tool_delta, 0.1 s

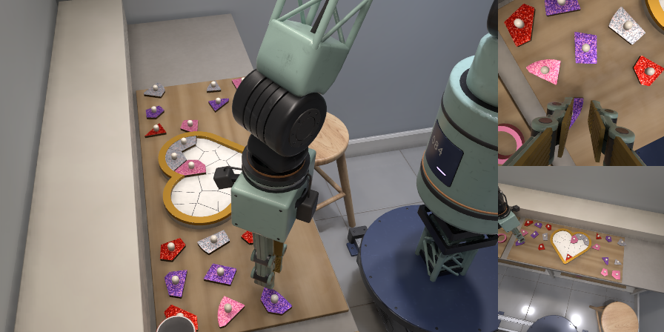R 28 701 476, -2 100 2, 40 -1 92, 24. Base. Camera 783, -1 70 72, 100 1 0

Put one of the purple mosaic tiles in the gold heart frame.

R482485515502498500500 B500500500
